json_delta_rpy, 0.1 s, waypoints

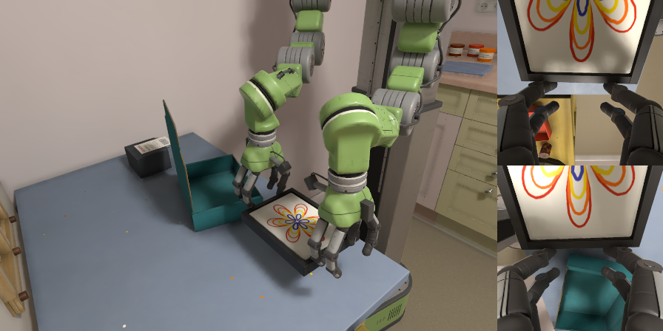R 477 160 94, 0 -8 -100, 99 14 -1, 64, tips 18 -40 146, 18 40 146, -18 40 147, -18 -40 147. L 441 408 98, -2 8 -100, -99 -15 1, 64, tips 18 40 146, 18 -40 146, -18 -40 146, -18 39 146. Base. Camera 765 715 544, -36 -78 -51, -89 45 -6

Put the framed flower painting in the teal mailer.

{"right": {"position": {"x": -3.8, "y": 8.4, "z": 4.0}, "rotation": {"roll": 0.8, "pitch": -0.1, "yaw": 0.0}, "grip": 0.51, "thumb": {"thumb_x": 1.1, "thumb_y": -0.2, "thumb_z": 0.8}, "index": {"index_x": 0.0, "index_y": 0.2, "index_z": 0.1}, "middle": {"middle_x": 0.0, "middle_y": 0.4, "middle_z": -0.4}, "ring": {"ring_x": 0.0, "ring_y": -0.4, "ring_z": -0.5}}, "left": {"position": {"x": -0.1, "y": -4.8, "z": -0.7}, "rotation": {"roll": -1.0, "pitch": -0.5, "yaw": -1.1}, "grip": 0.52, "thumb": {"thumb_x": 2.0, "thumb_y": 0.9, "thumb_z": 1.0}, "index": {"index_x": 0.0, "index_y": -1.1, "index_z": 1.0}, "middle": {"middle_x": 0.0, "middle_y": -1.3, "middle_z": 0.2}, "ring": {"ring_x": 0.0, "ring_y": 0.2, "ring_z": 0.2}}, "base": {"forward": -38.9, "left": 46.7, "turn_left": -8.6}}
